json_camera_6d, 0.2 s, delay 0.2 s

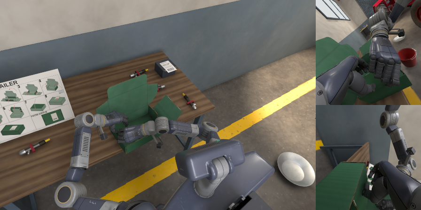R -191 163 1164, -67 3 74, -68 37 -63, 7, tips 20 31 107, 18 63 108, 7 44 74, -10 40 66, -22 39 60. L -195 119 1159, 13 51 85, -79 57 -22, 44, tips 15 -18 124, 21 -77 125, 4 -76 125, -13 -76 122, -28 -79 109. Base. Camera 1085, 9 -65 -75
{"right": {"position": [-0.191, 0.163, 1.164], "rotation": [0.297, 0.928, 0.225, -0.683, 0.371, -0.630], "gripper": 0.007, "thumb": [0.020, 0.031, 0.107], "index": [0.018, 0.063, 0.108], "middle": [0.007, 0.044, 0.074], "ring": [-0.010, 0.040, 0.066], "little": [-0.022, 0.039, 0.060]}, "left": {"position": [-0.195, 0.119, 1.159], "rotation": [0.596, 0.643, -0.480, -0.792, 0.571, -0.217], "gripper": 0.044, "thumb": [0.015, -0.018, 0.124], "index": [0.021, -0.077, 0.125], "middle": [0.004, -0.076, 0.125], "ring": [-0.013, -0.076, 0.122], "little": [-0.028, -0.079, 0.109]}, "base": [0.000, 0.000, 0.000]}

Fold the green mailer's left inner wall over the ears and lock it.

{"right": {"position": [-0.189, 0.171, 1.173], "rotation": [0.304, 0.927, 0.220, -0.684, 0.373, -0.626], "gripper": 0.009, "thumb": [0.021, 0.029, 0.108], "index": [0.018, 0.063, 0.107], "middle": [0.007, 0.044, 0.074], "ring": [-0.010, 0.040, 0.066], "little": [-0.021, 0.039, 0.060]}, "left": {"position": [-0.192, 0.122, 1.168], "rotation": [0.596, 0.644, -0.480, -0.784, 0.595, -0.175], "gripper": 0.044, "thumb": [0.015, -0.017, 0.125], "index": [0.021, -0.077, 0.125], "middle": [0.004, -0.076, 0.125], "ring": [-0.013, -0.077, 0.122], "little": [-0.028, -0.079, 0.109]}, "base": [0.000, 0.000, 0.000]}
